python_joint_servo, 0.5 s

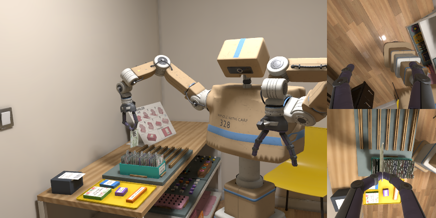R joints -17 134 -4 88 -69 45 -18, 293 -565 260, -10 3 -99, -47 88 7, 0, tips 0 -4 145, 0 7 146. L joints 144 46 -109 129 -84 40 -101, 287 291 295, 0 0 -100, 0 -100 0, 126, tips 0 75 146, 0 -74 147. Torso joints 479. Base. Camera 1202 824 659, -63 -76 -18, -77 64 -5
right.servo_j([-0.296, 2.346, -0.069, 1.538, -1.207, 0.793, -0.314])
right.gripper.move(0.000)
right.move_thumb(0.000, -0.004, 0.145)
right.move_index(0.000, 0.007, 0.146)
left.servo_j([2.518, 0.800, -1.903, 2.253, -1.459, 0.703, -1.755])
left.gripper.move(0.126)
left.move_thumb(0.000, 0.075, 0.146)
left.move_index(0.000, -0.074, 0.147)
torso.move(0.479)
base.move(0.000, 0.000, 0.000)

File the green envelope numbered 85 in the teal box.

right.servo_j([-0.437, 2.296, 0.054, 1.520, -1.104, 0.736, -0.189])
right.move_thumb(0.000, 0.019, 0.130)
right.move_index(0.000, -0.028, 0.122)
